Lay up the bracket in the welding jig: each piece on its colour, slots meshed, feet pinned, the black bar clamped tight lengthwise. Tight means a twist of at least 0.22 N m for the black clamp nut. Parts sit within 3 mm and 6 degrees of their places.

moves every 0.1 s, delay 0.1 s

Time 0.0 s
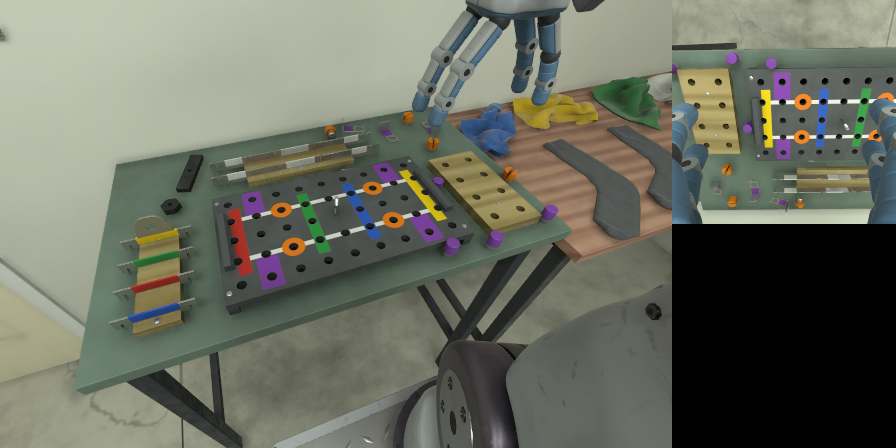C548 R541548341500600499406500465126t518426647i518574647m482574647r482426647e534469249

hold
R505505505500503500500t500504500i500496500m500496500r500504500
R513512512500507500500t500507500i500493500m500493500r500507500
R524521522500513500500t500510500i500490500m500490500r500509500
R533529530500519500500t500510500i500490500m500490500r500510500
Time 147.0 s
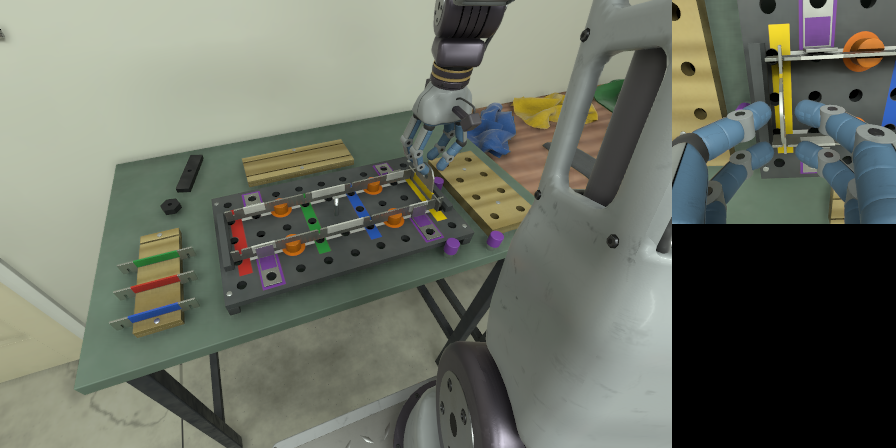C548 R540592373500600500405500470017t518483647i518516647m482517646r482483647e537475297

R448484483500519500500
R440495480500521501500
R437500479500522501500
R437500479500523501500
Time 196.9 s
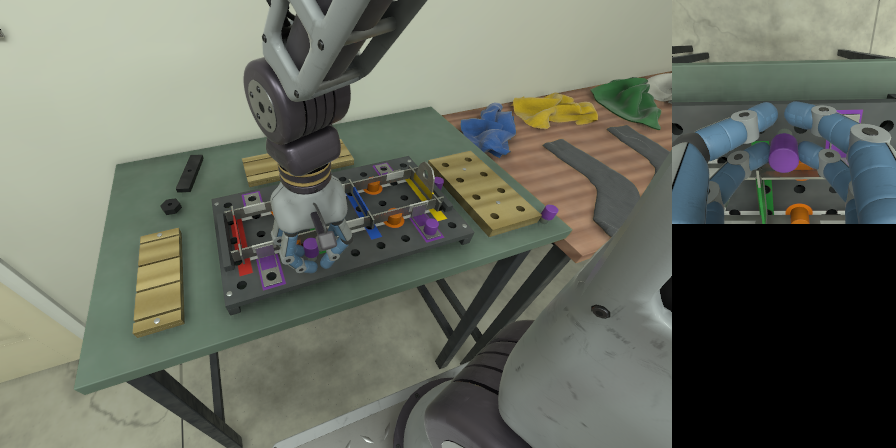C548 R485599320502600500406502466004t518488644i518509643m482517646r482482646e529469269

R463512493
R479512496
R492507498
R498502500500501501500
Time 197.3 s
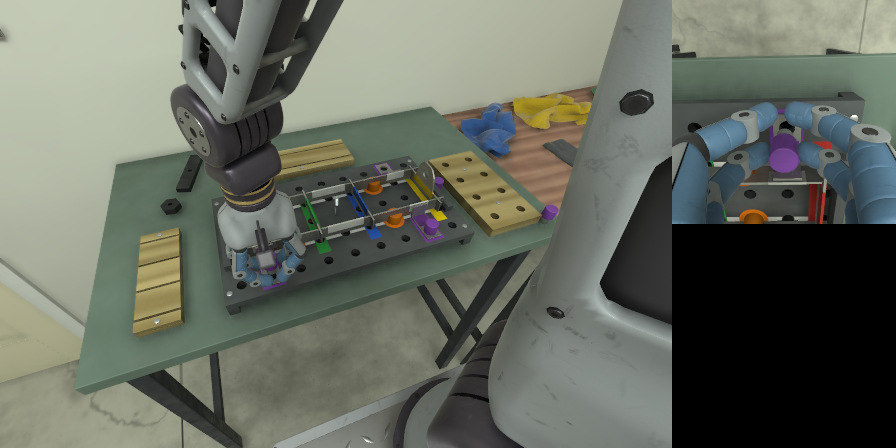C548 R472603317501600500406501466004t518488644i518509643m482517646r482482646e519470275

hold
hold
hold
R500502500
R500505501
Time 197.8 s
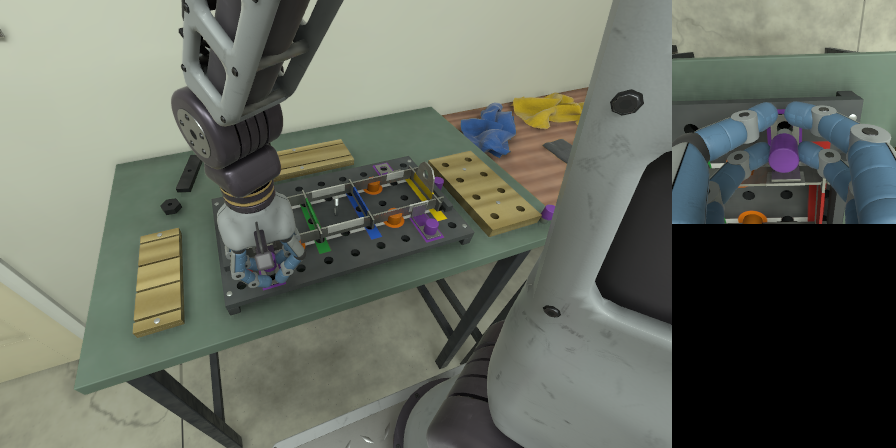C548 R472604317500600500406500467004t518488644i518509643m482517646r482482646e519471275

R500507501500500499500
R500506500
R499505500
R500505501
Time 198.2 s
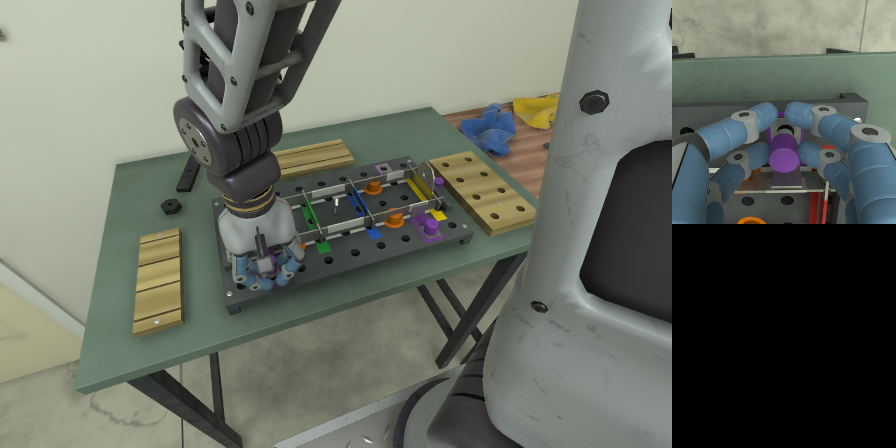C548 R472606317501600500406501467004t518488644i518509643m482517646r482482646e517471277

R500506501
R500507500
R500508500
R500508500
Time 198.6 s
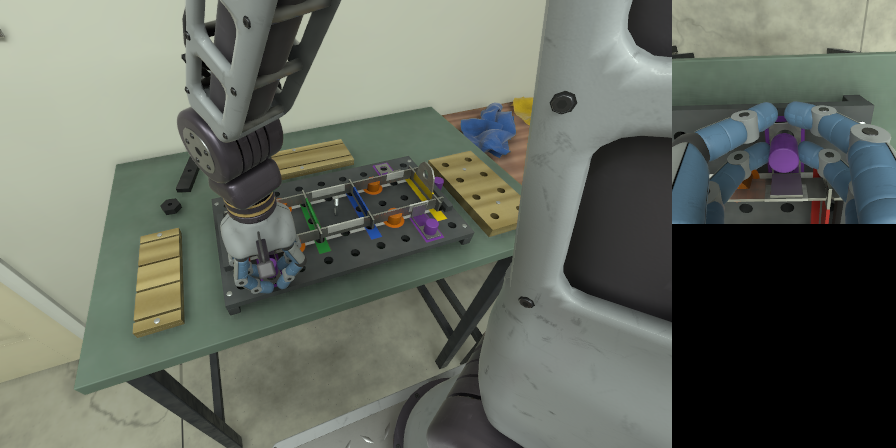C548 R472609317501600500406501467004t518488644i518509643m482517646r482482646e515472279

R500505500
hold
hold
R500499500t500499501i500501501m500493498r500507498
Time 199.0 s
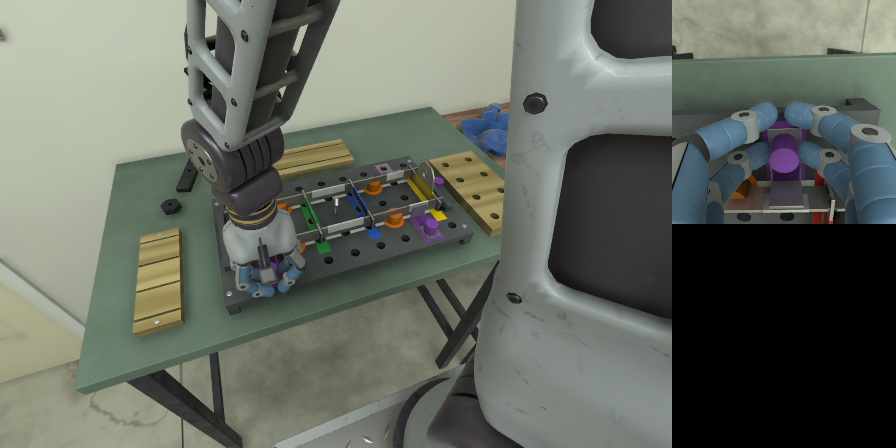C548 R472611317501600500406501467004t518488644i518509643m482517646r482482646e513472280

Rt500494502i500507502m500499499r500501499
R499499500t500489502i500514502m500505500r500495500
Rt500489501i500515502m500507500r500493500
Rt500493501m500507501r500493501
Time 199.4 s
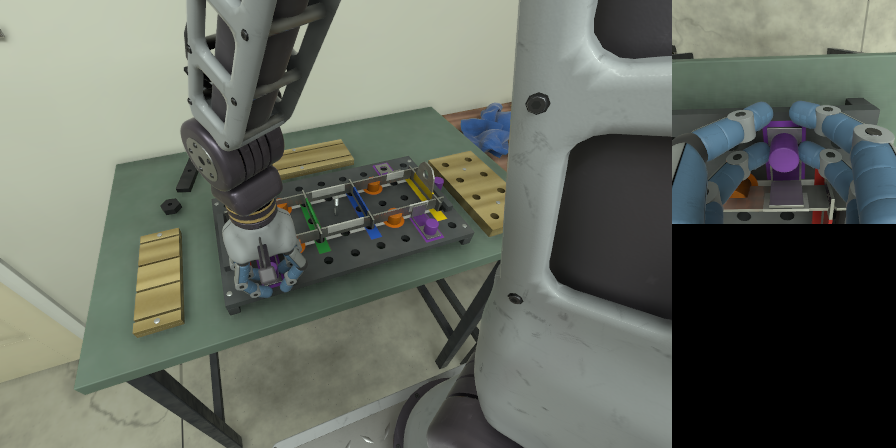C548 R472611317501600500406501467016t518482646i518515645m482519646r482481646e513472280

Rr500496501
R500498500t500498500i500503500
R500488500t500498500m500502500r500499500
R504478501
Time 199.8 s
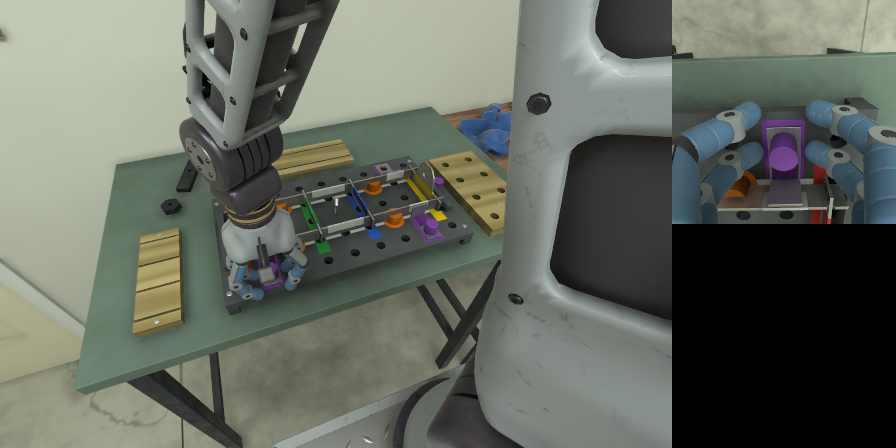C548 R472610317501600500406501467034t518475646i518525646m482525647r482474647e514472280

R521476506500499500500
R540480512499497500500
R554488516499497500500
R561495517500497500500
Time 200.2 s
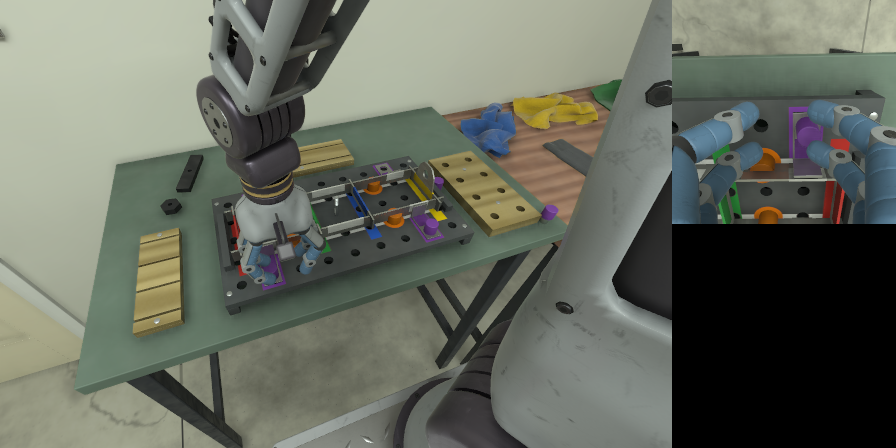C548 R480601320501600500406501465036t518474646i518526646m482527647r482474647e524470273

R563499518501496499500
R564499518501496499500
R564500518500497499500
R564500518500497499500
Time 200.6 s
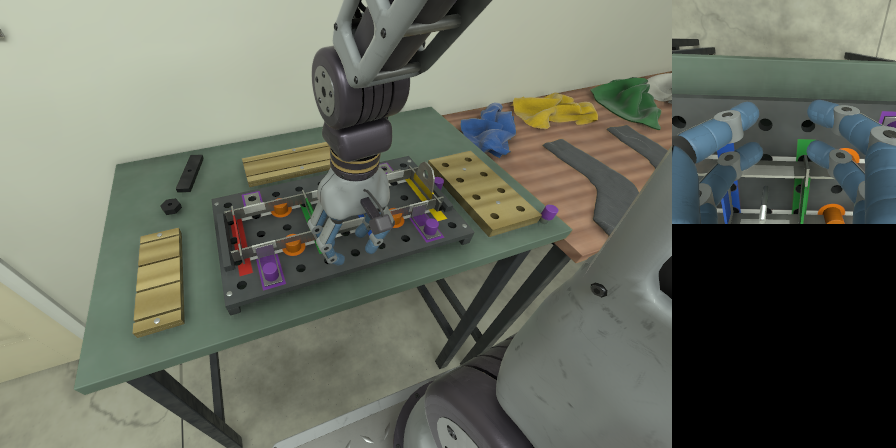C548 R506600327500600500408500460036t518474646i518526646m482527647r482474647e532468268

R564500519500496499500
R565499518500496499500
R564500518500496498500
R564500519501496498500
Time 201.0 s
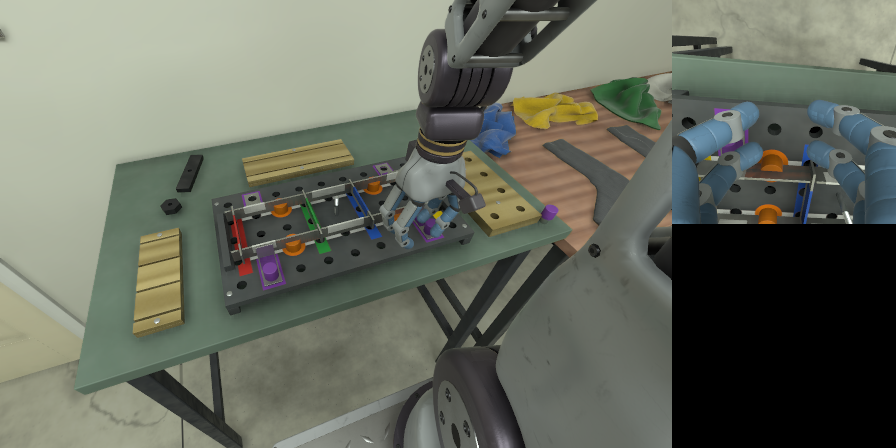C548 R533599335499600499410499456036t518474646i518526646m482527647r482474647e535469270

R564500519500497499500
R564499518500497499500
R564500518500496499500
R564500519500496499500
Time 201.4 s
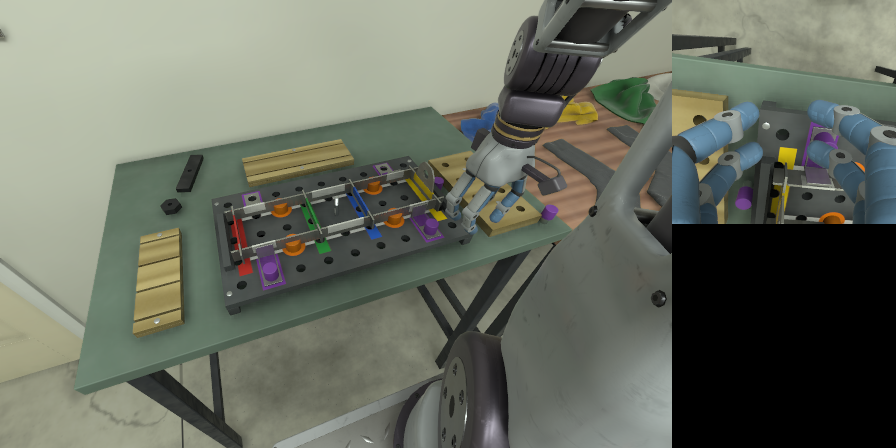C548 R559599343499600499413499451036t518474646i518526646m482527647r482474647e541470278

R564500519500496499500
R564500518500497499500
R563502518500497499500
R558506517500497499500
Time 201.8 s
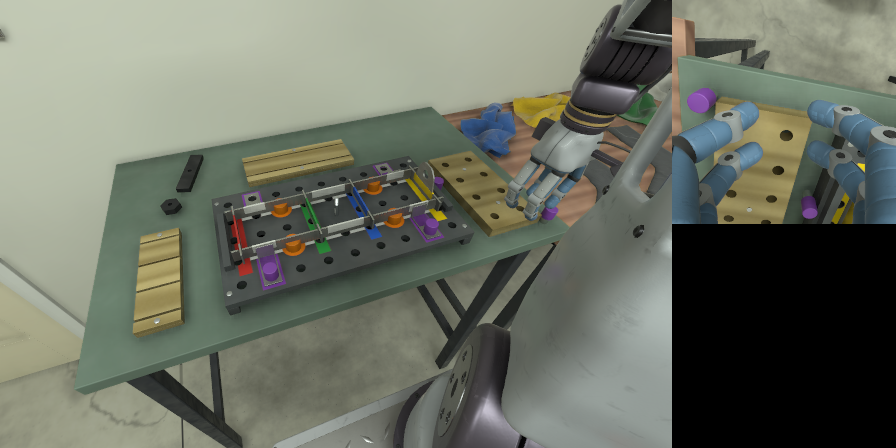C548 R586598350499600499416499447036t518474646i518526646m482527647r482474647e552474289

R543511513500497499500
R527515508
R513510504
R504504501
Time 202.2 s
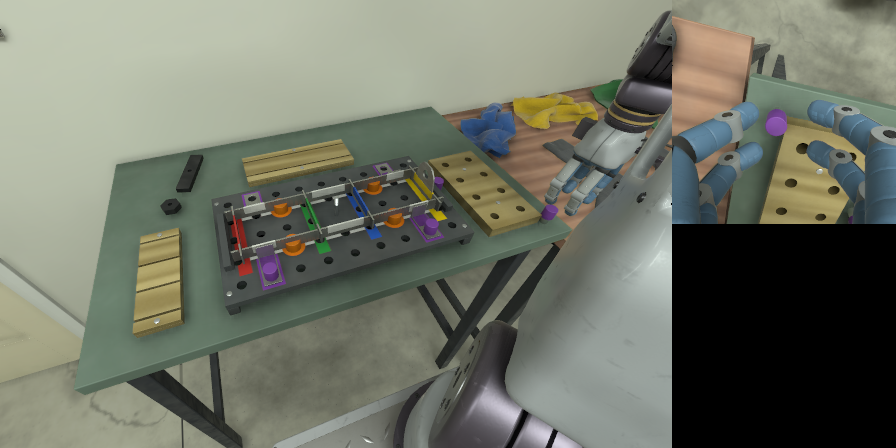C548 R605602356499600499418499443036t518474646i518526646m482527647r482474647e563479298

hold
hold
R499509501
R499518502
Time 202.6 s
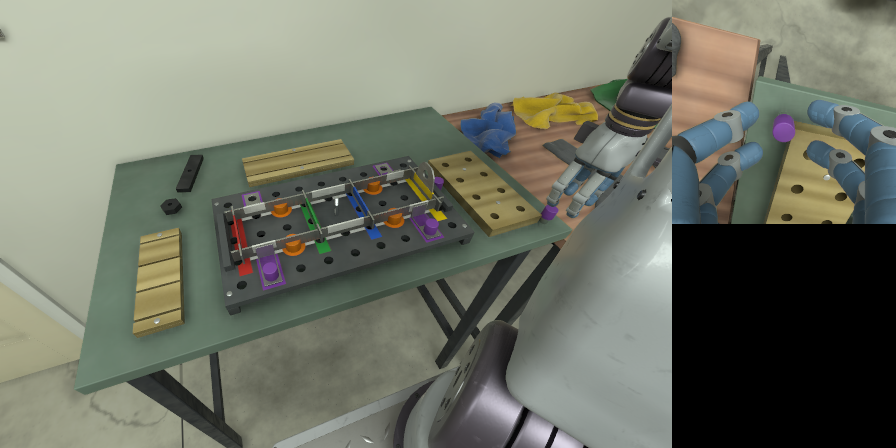C548 R606603356500600499418499443036t518474646i518526646m482527647r482474647e564480298

R500521502
R500519501
R500517500
R499514500
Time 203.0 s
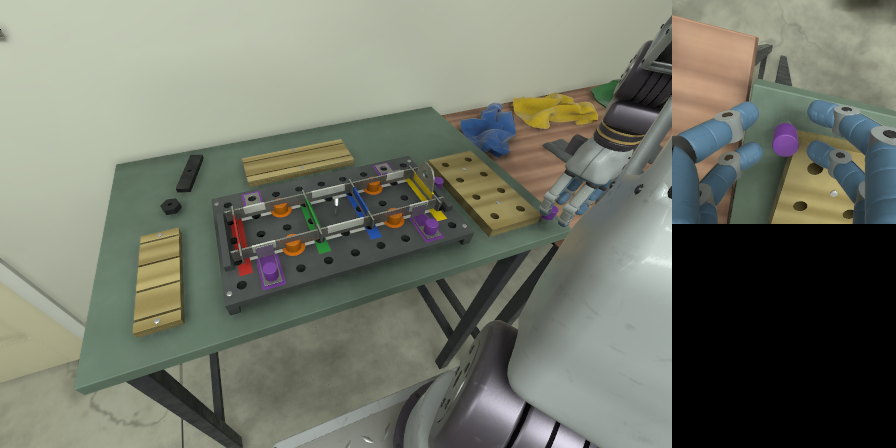C548 R606611357500600499418499443036t518474646i518526646m482527647r482474647e567482303

R500507500
hold
R500500500
hold
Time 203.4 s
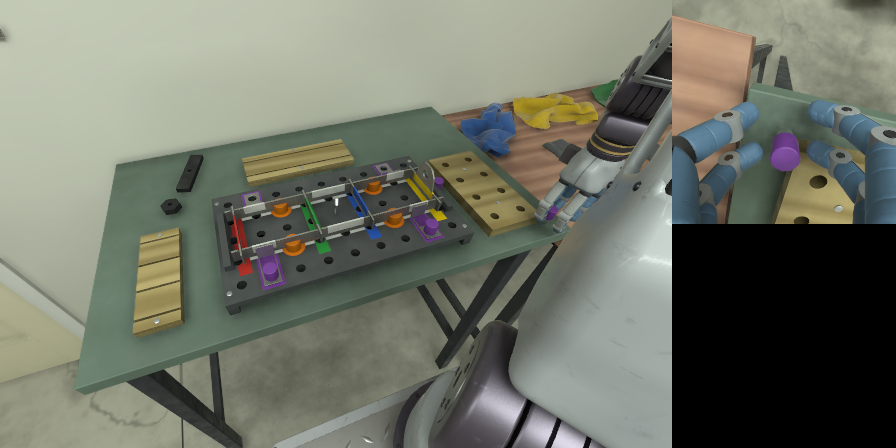C548 R606615357500600499418499443036t518474646i518526646m482527647r482474647e568484304

Rt500501500i500499500m500498500r500502500
Rt500505500i500496500m500494500r500505500
Rt500508500i500492500m500491500r500509500
Rt500510500i500490500m500495500r500505500
Rt500505500i500496500m500494500r500505500
Rt500503500i500496500m500495500r500505500
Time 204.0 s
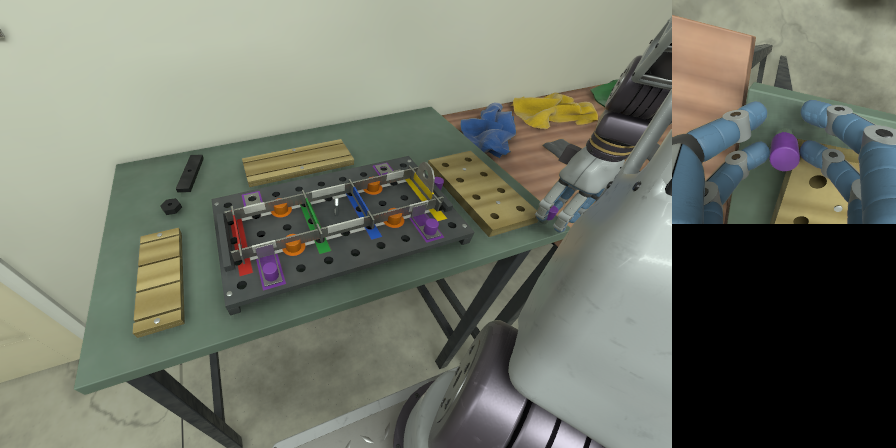C548 R606615357500600499418499443022t518482646i518519646m482520647r482480647e568484304

Rt500502499i500497499m500494498r500506498
Rt500506498i500492497m500489496r500510496
R500499500i500492497m500488496r500511496
R500492500m500489496
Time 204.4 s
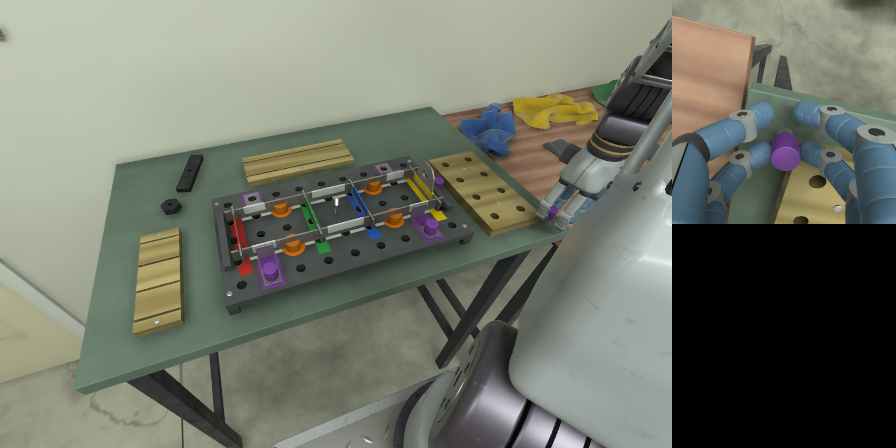C548 R606615357500600499418499443012t518486645i518514645m482519647r482483646e568484304

R500482501
R500472501
R500464500
R497453500500502500500t500495502i500506503m500497500r500502500
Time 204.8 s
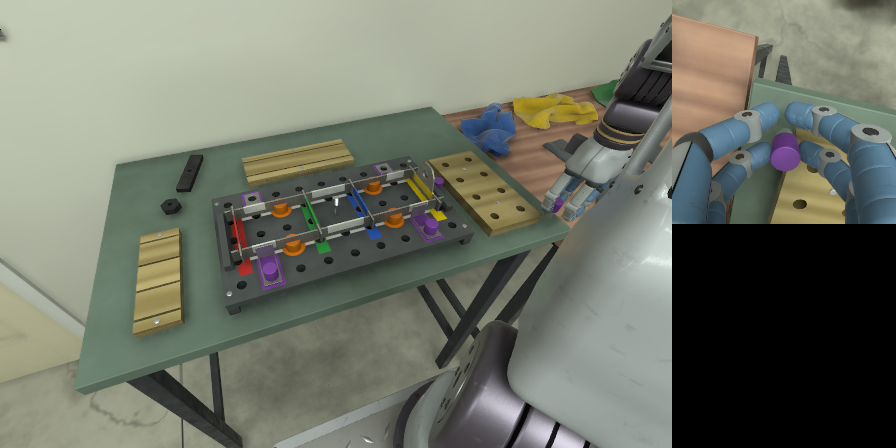C548 R606608357500600499418499443003t518490645i518509643m482518647r482483646e566481301

R490445501500506500500m500496500
R471452502500516500500r500503500
R453467505500527500500m500495499r500505499
R441483506500534500500m500494499
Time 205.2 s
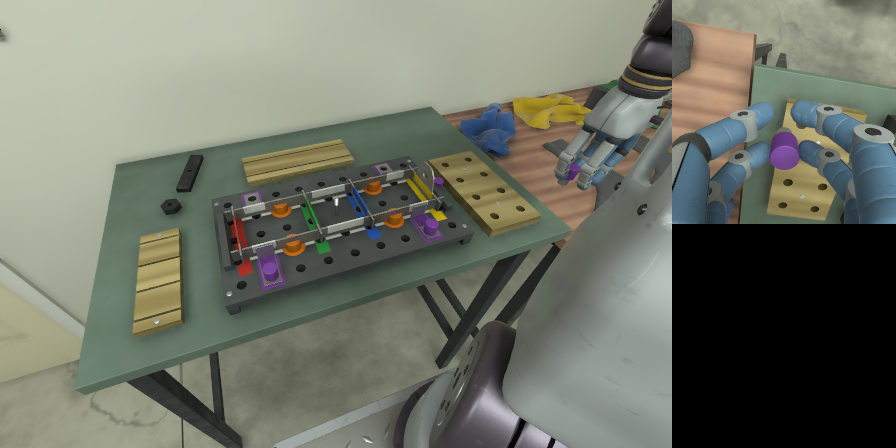C548 R600588357500600500412500453013t518485646i518514646m482518648r482482647e556475291

R437494506500536501500m500494498r500506498
R436500506500537501500m500493498r500507498
R436501507500538501500
R435501507500538501500m500492497r500508498
